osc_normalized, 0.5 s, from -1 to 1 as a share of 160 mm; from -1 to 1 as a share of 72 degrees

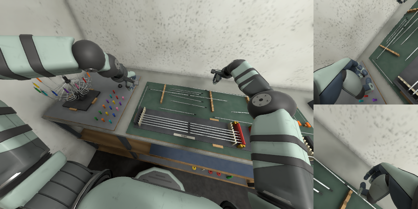R 740 -240 97, -1 12 -99, 99 -12 -3, 3, tips 14 28 91, 15 50 92, 5 37 62, -9 34 55. L 474 210 204, 0 0 -100, -100 0 0, 2, tips 14 -29 91, 15 -51 92, 5 -37 62, -8 -34 55. Base. Head 12 52. Camera 128 16 557, 60 13 -79, 21 -98 0

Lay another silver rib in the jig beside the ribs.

[0.023, 0.006, -0.227, -0.003, -0.002, -0.032, 0.93, 0.000, 0.000, 0.000, 0.000, 0.000, 0.000, 0.000, 0.000, 0.000, 0.000, 0.000, 0.000, -0.001, -0.001, 0.001, 0.000, 0.000, 0.000, 0.94, 0.000, 0.000, 0.000, 0.000, 0.000, 0.000, 0.000, 0.000, 0.000, 0.000, 0.000, 0.000, 0.000, 0.000, 0.000, 0.000, 0.000]
